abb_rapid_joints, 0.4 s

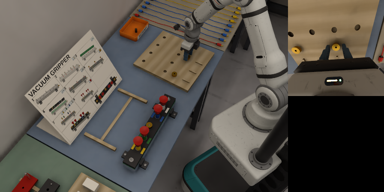R joints -1 36 113 0 31 -22, 547 9 40, 0 0 -100, 40 -92 0, 40. Torso joints 489. Base. Camera -238 788 1177, 49 -32 -81, -54 -84 0
MoveAbsJ [-1.2,35.6,113.5,-0.2,30.7,-22.2], vmax, fine, tool0;
g_MoveTo 40.1;
Set_torso [488.5];
Set_base [0.0,0.0,0.0];

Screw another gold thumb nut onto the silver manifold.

MoveAbsJ [-1.2,36.6,113.4,-0.2,29.8,-22.2], vmax, fine, tool0;
g_MoveTo 0.1;
